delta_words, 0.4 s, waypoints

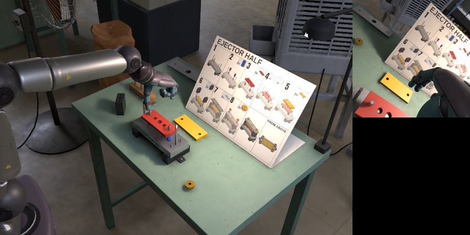R -54 733 966, 1 100 1, 76 -2 65, 77, tips 15 1 124, 24 93 126, 7 93 125, -10 40 62, -21 39 58. Base. Camera 918, 0 64 77, 100 0 0

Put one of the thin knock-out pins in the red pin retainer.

R up 1 open 1t500500500i500500500m500500500r500500503l500500502 B500501501
